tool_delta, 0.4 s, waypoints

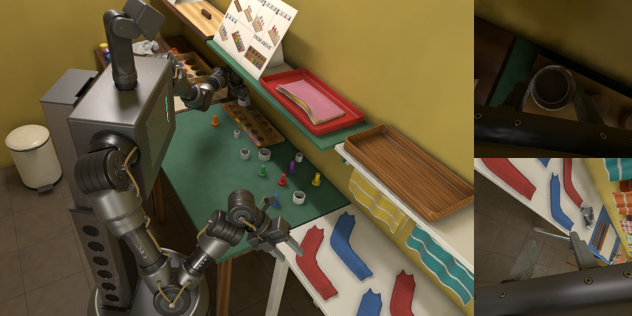R 188 885 624, 68 72 -14, 70 -69 -15, 50. L 90 1113 1755, 32 91 27, 65 0 -76, 59. Base. Camera 1155, 3 66 75, 100 -5 0

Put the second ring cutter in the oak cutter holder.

R500501499 L500500501500500500515 B500500499
